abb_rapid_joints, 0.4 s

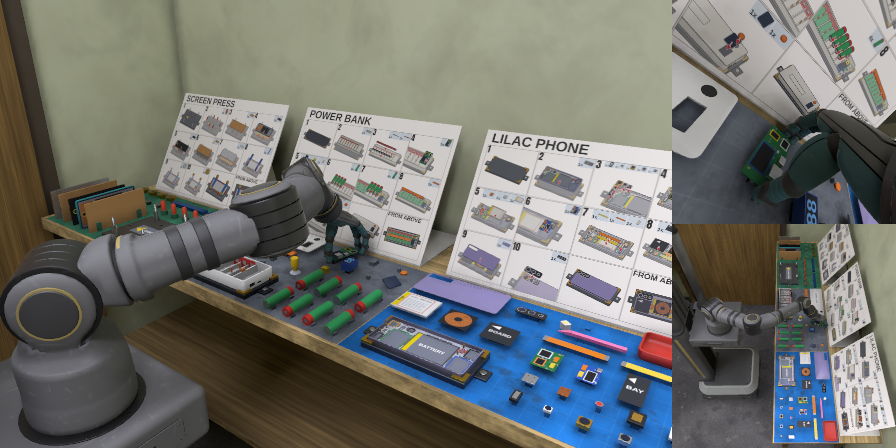R joints 38 77 79 80 -109 63 66, 647 20 14, 0 0 -100, 96 -28 0, 66, tips 13 0 105, 18 78 106, 4 78 105. Torso joints 489. Base. Camera -188 -601 494, 74 57 -37, 61 -80 -2
MoveAbsJ [38.1,77.4,78.5,79.5,-109.0,62.8,65.9], vmax, fine, tool0;
g_MoveTo 65.9;
Set_thumb [12.6,-0.5,104.6];
Set_index [17.8,77.6,105.5];
Set_middle [3.6,78.5,105.1];
Set_torso [488.6];
Set_base [0.0,0.0,0.0];

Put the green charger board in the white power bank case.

MoveAbsJ [38.2,75.5,79.8,79.1,-106.9,64.0,64.6], vmax, fine, tool0;
g_MoveTo 51.1;
Set_thumb [13.5,6.6,105.5];
Set_index [17.7,72.3,106.1];
Set_middle [3.8,77.1,105.1];
Set_base [0.2,-0.1,0.0];
